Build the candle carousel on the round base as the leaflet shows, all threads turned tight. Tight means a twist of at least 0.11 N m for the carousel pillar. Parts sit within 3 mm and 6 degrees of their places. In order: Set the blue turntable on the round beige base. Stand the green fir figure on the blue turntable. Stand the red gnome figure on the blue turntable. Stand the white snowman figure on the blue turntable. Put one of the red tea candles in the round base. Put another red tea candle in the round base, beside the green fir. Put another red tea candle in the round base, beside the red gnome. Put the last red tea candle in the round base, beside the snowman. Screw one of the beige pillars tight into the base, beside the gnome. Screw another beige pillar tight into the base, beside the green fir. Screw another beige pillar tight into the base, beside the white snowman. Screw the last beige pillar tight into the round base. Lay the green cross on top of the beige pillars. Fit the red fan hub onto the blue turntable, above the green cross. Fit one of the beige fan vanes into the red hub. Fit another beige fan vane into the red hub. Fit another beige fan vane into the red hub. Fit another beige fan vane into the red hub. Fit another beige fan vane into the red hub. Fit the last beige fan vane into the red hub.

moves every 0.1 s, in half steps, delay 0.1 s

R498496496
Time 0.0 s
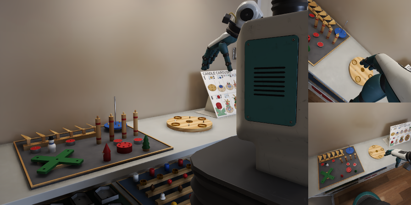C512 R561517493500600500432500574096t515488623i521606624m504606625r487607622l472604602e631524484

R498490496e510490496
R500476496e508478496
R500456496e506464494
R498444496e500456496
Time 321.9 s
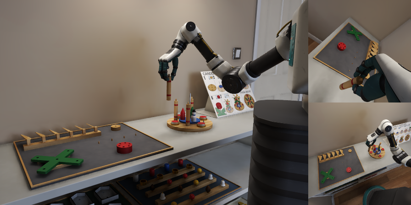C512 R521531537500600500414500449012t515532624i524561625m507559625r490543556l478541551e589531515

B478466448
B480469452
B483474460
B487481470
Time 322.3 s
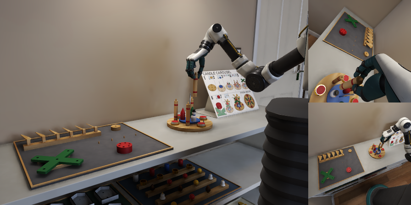C512 R555531557500600500408500462012t515532624i524561625m507559625r490543556l478541551e618531525

B492488481
B498495492
hold
hold
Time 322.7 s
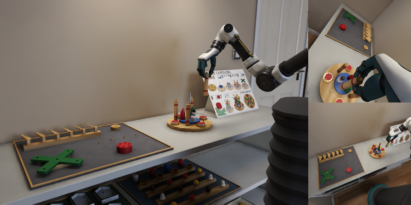C512 R566531562500600500406500466012t515532624i524561625m507559625r490543556l478541551e630531528

hold
hold
hold
hold
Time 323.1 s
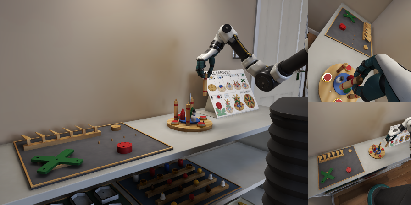C512 R565531563500600500406500466012t515532624i524561625m507559625r490543556l478541551e631531529

hold
R498500496
R500522496
R500550496
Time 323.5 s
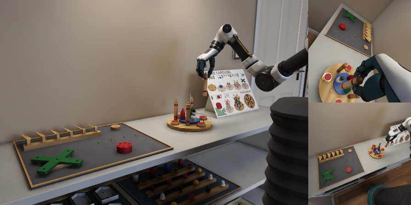C512 R565531562500600500406500466012t515532624i524561625m507559625r490543556l478541551e630531529

R500576496
R498588496
R498596496
R498594496
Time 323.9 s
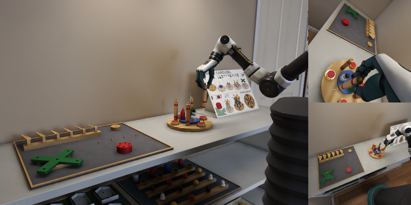C512 R565545562500600500406500466012t515532624i524561625m507559625r490543556l478541551e634538525

R498578496t502510497i498495499
R500558496
R500530498
hold
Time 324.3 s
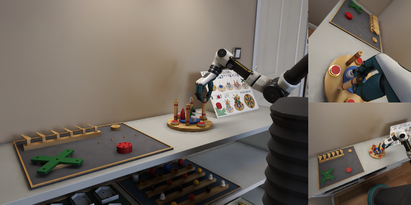C512 R565563562500600500406500466013t517533624i524561626m507559625r490543556l478541551e637544520

R500498496
hold
hold
hold
R502498500496500500500t499510497i499493498
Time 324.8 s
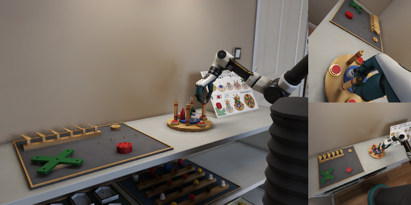C512 R565564562500600500406500466013t517533624i523561626m506559625r490543556l478541551e637544520

R504500502494500500500
R504500502494500500500
R502500500
R500500498
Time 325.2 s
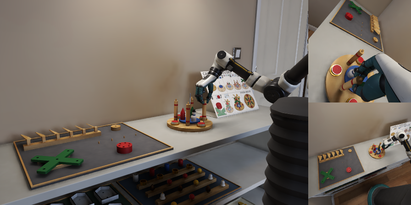C512 R565564563500600497406499466012t516533624i524561626m506559625r490543556l478541551e637544520

R500502498
R500502496
R500502498
R500500498
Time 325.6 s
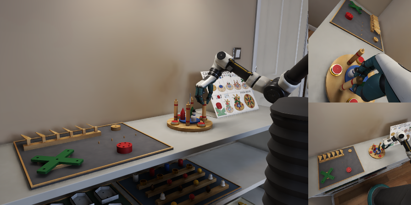C512 R565565563500600497406499466012t516533624i524561626m506559625r490543556l478541551e637544520

hold
hold
R502500496
R502502496500508500500t499508498i499495498
R502502496500546498500
